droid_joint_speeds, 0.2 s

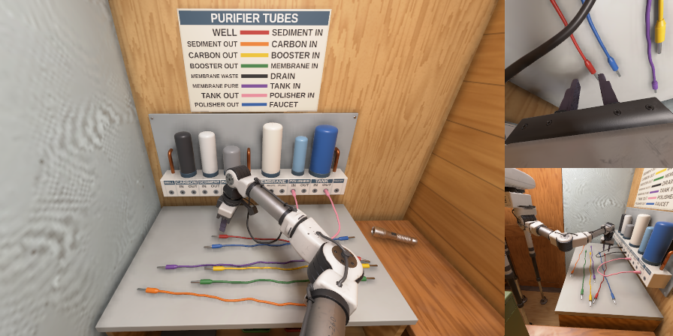R joints 34 79 -76 80 84 -88 -30, 853 100 68, 8 25 -96, -96 29 0, 34. Torso joints 659. Base. Head 0 28. Camera 261 0 619, 88 0 -47, 0 -100 0

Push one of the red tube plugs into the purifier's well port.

[-0.02, -0.01, -0.01, -0.03, 0.00, -0.01, -0.04, 0.69, -0.001, 0.000, 0.000, 0.00, 0.00, 0.00]
